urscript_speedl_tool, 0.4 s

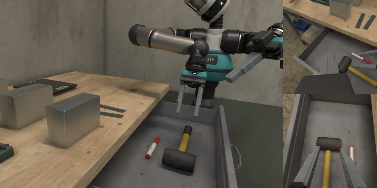R 161 226 551, -19 84 -51, -93 0 35, 45. L 232 87 455, -73 64 -22, -28 0 96, 0. Camera 1151, 2 30 95, 100 -6 0

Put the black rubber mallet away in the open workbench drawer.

speedl(in_tool([0.051, 0.000, -0.082, 0.00, 0.00, 0.00]), a=5) # right
rq_move(113) # right
speedl(in_tool([0.000, 0.000, 0.000, 0.00, 0.00, 0.00]), a=5) # left
rq_move(255) # left
